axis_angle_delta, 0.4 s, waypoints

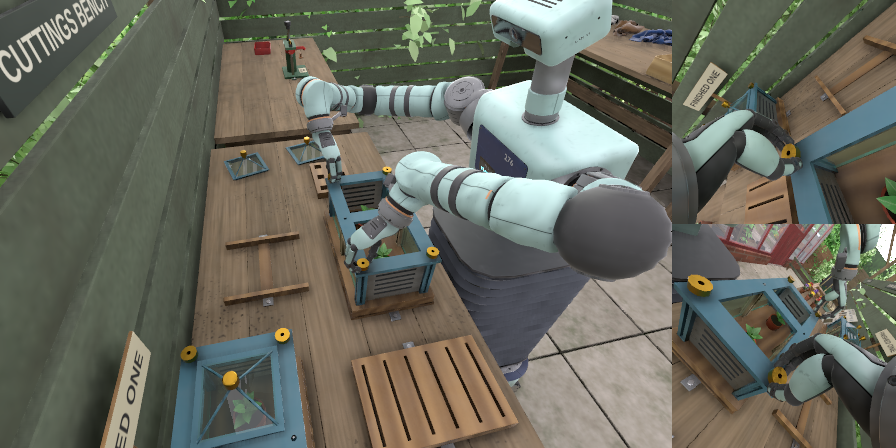R 477 -156 167, 0 -1 -100, -10 99 -1, 18, tips 12 24 104, 20 55 105, 5 54 105. L 476 147 169, 0 1 -100, -96 -28 0, 17, tips 15 -24 104, 20 -54 105, 5 -55 105. Base. Camera 615 562 690, -15 -71 -69, -98 21 -1

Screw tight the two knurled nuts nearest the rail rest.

right position: -0.1 0.2 0.0; rotation: 0.01 -0.01 -1.00 34.8; gripper: 1.5; thumb: 0.1 0.0 0.0; index: 0.0 0.0 0.0; middle: 0.0 0.0 0.0
left position: 0.0 0.2 0.0; rotation: -0.01 -0.01 -1.00 35.4; gripper: 1.5; thumb: 0.0 -0.1 0.0; index: 0.0 0.0 0.0; middle: 0.0 0.0 0.0
base: 0.0 0.0 0.0
